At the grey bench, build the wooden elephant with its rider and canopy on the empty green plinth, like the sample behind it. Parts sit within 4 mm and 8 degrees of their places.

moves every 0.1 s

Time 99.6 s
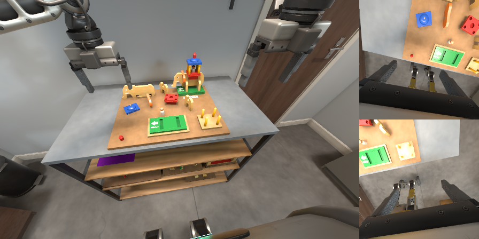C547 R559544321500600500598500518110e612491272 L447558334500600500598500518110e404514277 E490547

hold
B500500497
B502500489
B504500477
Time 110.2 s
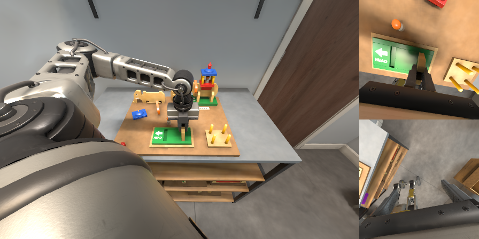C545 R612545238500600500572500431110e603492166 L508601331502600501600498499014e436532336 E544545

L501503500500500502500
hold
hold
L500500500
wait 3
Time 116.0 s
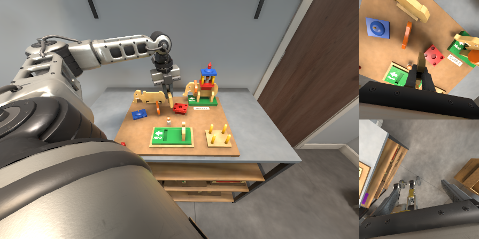C545 R612545238500600500572500431110e603492166 L491583363507600504595492530014e423531329 E544545

L493506449499514497500
L493510450499513497500
L493515451499512498500
L494520456500511498500
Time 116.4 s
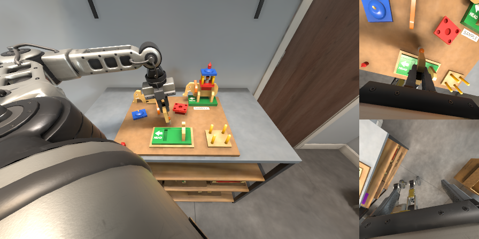C545 R612545238500600500572500431110e603492166 L488587342512599502599488512014e413533320 E544545

L495523464500510498500e486505484
L496523477499508499500e492504489
L498520488499505499500e497503495
L500511496
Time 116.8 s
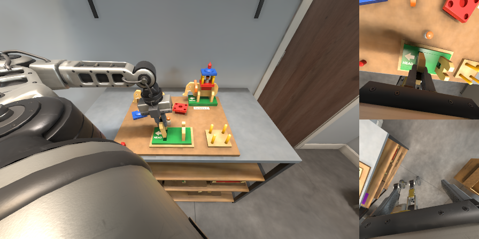C545 R612545238500600500572500431110e603492166 L487596331514599500599486500014e409535316 E544545

hold
L500500500
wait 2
L500502500
L500505500
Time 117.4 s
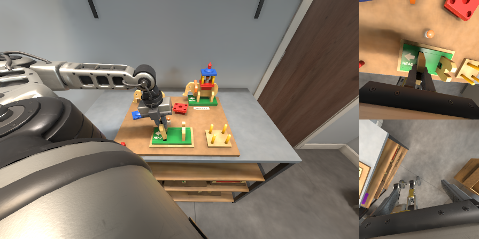C545 R612545238500600500572500431110e603492166 L486597331514599500599486500014e409535316 E544545

L500506500
L500504500501501500500
L500503500
L499502500500500500500
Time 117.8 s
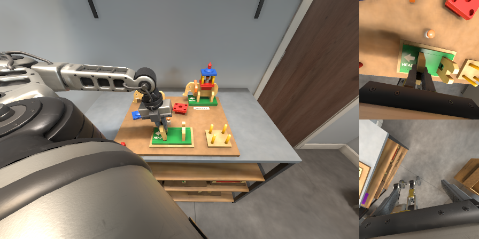C545 R612545238500600500572500431110e603492166 L486599331514599501599486499014e409535316 E544545

hold
L498500500
L499501500500500502500
L501502500500500505500
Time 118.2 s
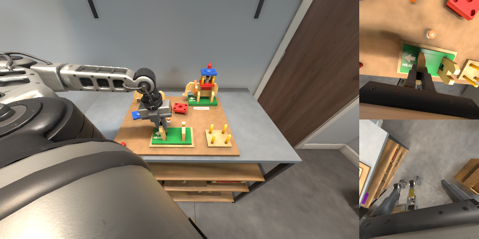C545 R612545238500600500572500431110e603492166 L486599331514599500599486500014e409535316 E544545

L503504500500500507500
L503504500500500507500
L503503500500500507500
L503502500500500506500
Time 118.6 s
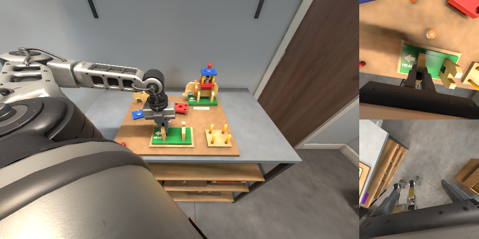C545 R612545238500600500572500431110e603492166 L487601331503600500600497499014e415534322 E544545

L502503500500500504500
hold
L500501500
hold
hold
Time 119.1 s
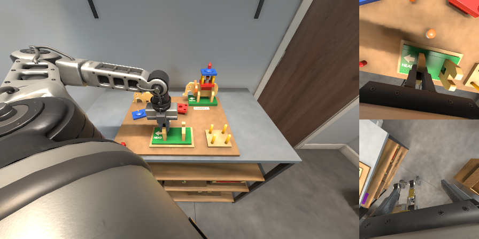C545 R612545238500600500572500431110e603492166 L488601331500600500600500500014e417534325 E544545

L500502500500500500514
hold
L500501500
hold
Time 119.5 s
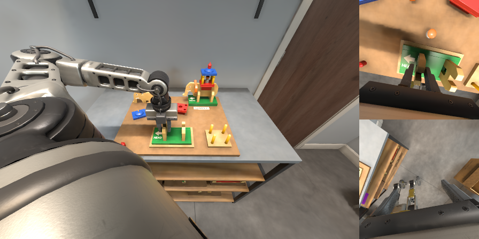C545 R612545238500600500572500431110e603492166 L488602331500600500600500500028e417534325 E544545

L500491500
L500477500
L498470505500497500500
L494472515500490500500
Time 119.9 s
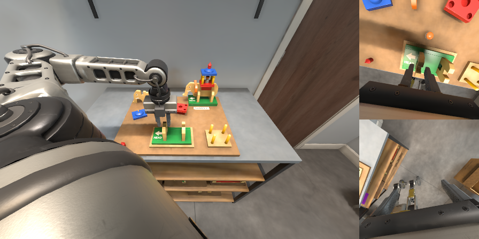C545 R612545238500600500572500431110e603492166 L487593333500600501600500503028e416533324 E544545

L489479527500482500500
L484485538500475500500
L481489545500471500510
L481492547500468500500
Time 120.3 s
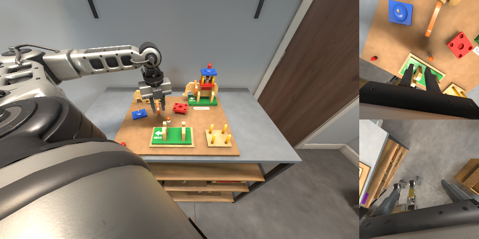C545 R612545238500600500572500431110e603492166 L480586349500600500592500539038e414533321 E544545

L482494546500467500500
L482496545500467500500
L481497545500468500500
L481498545501468501500
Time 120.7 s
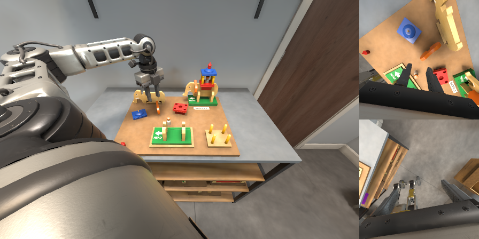C545 R612545238500600500572500431110e603492166 L473585366500600499567500574038e415533323 E544545

L482498546501467501500
L482499547501467500500
L482502546501470500500e517495513
Re500497500 L483504544501473500500e520494514
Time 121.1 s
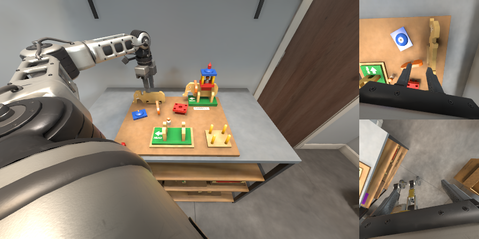C545 R612546238500600500572500431110e603492166 L464586388500600500522500598038e422532328 E544545

L485507537501478500500e520496512
L489509527501483500500
L494508516501490500500
L498505507
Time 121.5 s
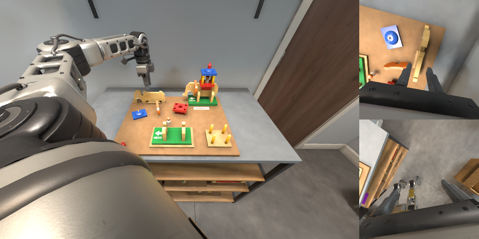C545 R612545238500600500572500431110e603492166 L460588398501600500500500600038e428531332 E544545

hold
L500500500500500501500
hold
hold
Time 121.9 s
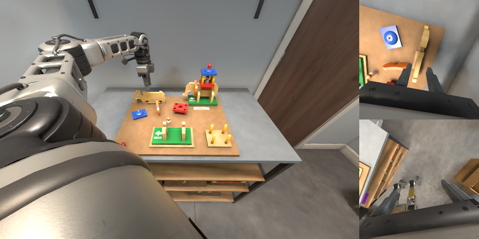C545 R612545238500600500572500431110e603492166 L460588398500600500500500600038e429531333 E544545

L501512499
L502524499
L501530500
L501528500
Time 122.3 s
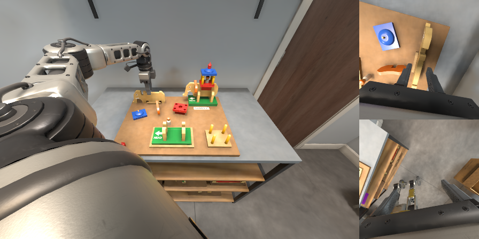C545 R612545238500600500572500431110e603492166 L461598398500600500500500600038e430532333 E544545

L500522500
L499515500
L500507500
hold
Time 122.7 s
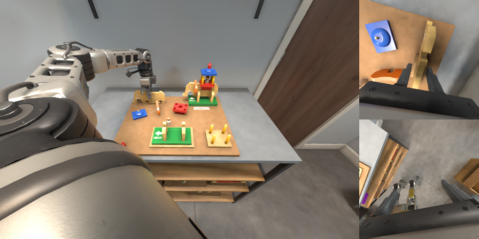C545 R612545238500600500572500431110e603492166 L461603397500600500500500600038e430534334 E544545

hold
L500500500500501500462
hold
hold
